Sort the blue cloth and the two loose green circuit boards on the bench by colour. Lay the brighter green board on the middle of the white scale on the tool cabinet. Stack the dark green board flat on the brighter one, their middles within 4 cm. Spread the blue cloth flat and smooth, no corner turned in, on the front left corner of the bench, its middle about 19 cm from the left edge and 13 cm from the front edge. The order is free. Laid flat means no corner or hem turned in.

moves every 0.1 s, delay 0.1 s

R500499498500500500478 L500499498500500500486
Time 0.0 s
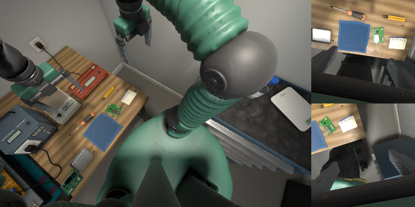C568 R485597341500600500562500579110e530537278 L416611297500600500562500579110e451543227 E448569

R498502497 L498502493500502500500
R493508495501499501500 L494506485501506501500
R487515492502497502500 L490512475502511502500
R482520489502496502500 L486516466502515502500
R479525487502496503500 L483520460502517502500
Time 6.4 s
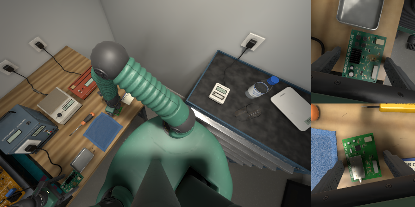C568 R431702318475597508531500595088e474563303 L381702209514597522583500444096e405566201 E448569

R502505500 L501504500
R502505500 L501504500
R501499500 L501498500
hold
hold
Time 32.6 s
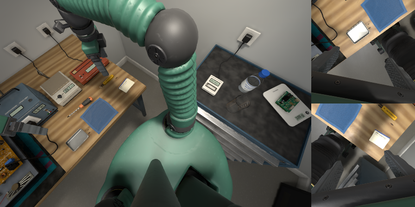C568 R445615341500600500480500598092e509541295 L386615266500600500600500503102e447541216 E448569

hold
hold
R498509495500497500494 L504509502500503500494
R496520490500493500500 L508520505500507500500
R493532484500489500494 L512532509500510500494
R490540481500487500500 L514540511500513500494
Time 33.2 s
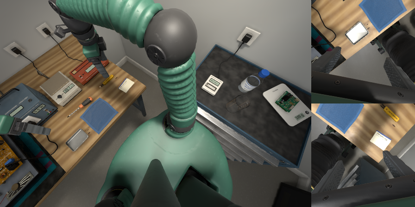C568 R444619339500600500475500597086e508541295 L387619267500600500600500498096e446541216 E448569

R488545478500485500494 L516546512500515500500
R488547477500484501500 L517548513500516500494
R489548477500484501494 L518549514501516500500
R489548477501484500500 L518549514501516500494
R488548477501484500494 L517548513501516500500
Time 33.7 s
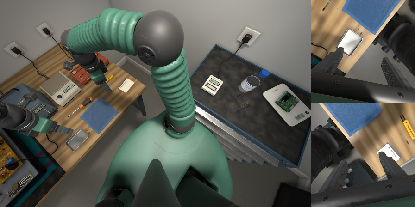C568 R438643328500600499450501587068e502543298 L395644274500600500596500472084e443543221 E448569

R488548477500484501500 L517549513500515500494
R489549478500485501494 L516550512500514500500
R491550481500487501500 L514550511501513501494
R492551485500489501494 L511550508501510501500
R494551488500492500500 L509551506501508500494
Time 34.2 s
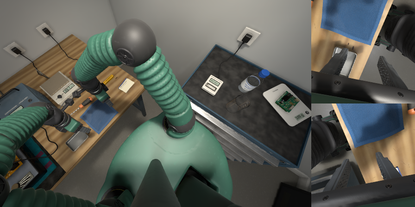C568 R431670317500600500428500570056e489551303 L404671281500600500585500447066e436550232 E448569

R496549491500494500494 L506549504500506500500
R498545494501496501500 L504544503500504500494
R499535497501498501494 L503533502501502501500
R500523497500499501500 L503522500501501501494
R501511498 L502510499
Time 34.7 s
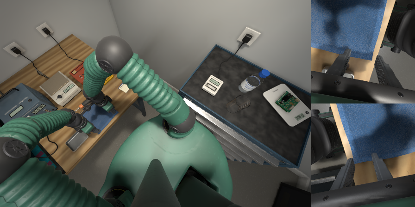C568 R429695312501600500421500562038e475564307 L407696283500600499579499439054e428562244 E448569

L501502499500500500494
hold
L501498500500500500494
R501498500500500500497
R501502500 L500502500
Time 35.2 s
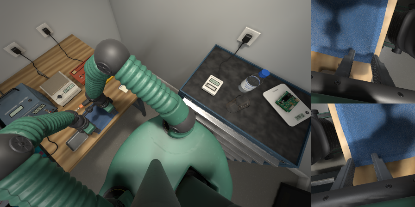C568 R429698312500600500421500561038e474566308 L407699284500600500579499439036e427564246 E448569

R500508500501500500500 L500508500501500501500
R500511500 L500511500
R500511500 L500510499
R500507500 L500507499
R500502500 L500503500
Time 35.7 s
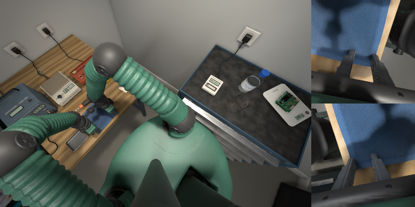C568 R429703312500600500421500561035e471569308 L407703284500600500579500439036e426567248 E448569

R500500500500499500494 L500500500500500500494
L499500501
R499501501500500500494 L499501501
L499501501500500500494
R499501501500500500494
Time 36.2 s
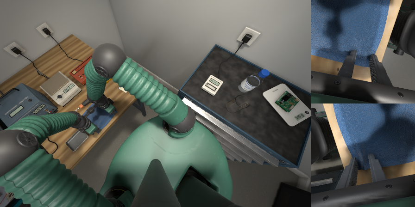C568 R428704313500600500421500561025e470569308 L406704284500600500579500439030e425568249 E448569

L499501500500500500494
R499500501500500500494
L499501500500500500494
R499501501500500500495 L499500501
L499501501500499500495
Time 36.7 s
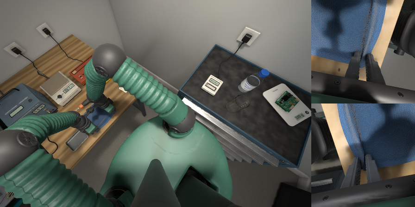C568 R428704313500600500421500561014e470570309 L405704285499600500579501439014e425568249 E448569

R500501501500500500497
L500501500500500500497
R501501500500500500497
R501501500
hold
